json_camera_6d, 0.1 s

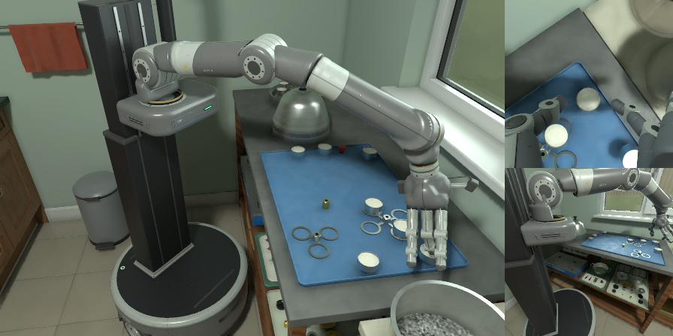R 448 164 914, 31 88 36, -51 47 -72, 73, tips 0 -49 176, 30 125 157, 0 47 178, -30 123 159. Base. Camera 1508, -2 -84 -54
{"arm": {"position": [0.448, 0.164, 0.914], "rotation": [0.806, -0.038, -0.590, -0.507, 0.470, -0.723], "gripper": 0.073, "thumb": [0.000, -0.049, 0.176], "index": [0.030, 0.125, 0.157], "middle": [0.000, 0.047, 0.178], "ring": [-0.030, 0.123, 0.159]}, "base": [0.000, 0.000, 0.000]}

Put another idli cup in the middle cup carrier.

{"arm": {"position": [0.448, 0.174, 0.919], "rotation": [0.806, -0.039, -0.591, -0.507, 0.469, -0.723], "gripper": 0.068, "thumb": [0.000, -0.045, 0.176], "index": [0.030, 0.124, 0.157], "middle": [0.000, 0.043, 0.178], "ring": [-0.030, 0.125, 0.157]}, "base": [0.000, 0.000, -0.001]}
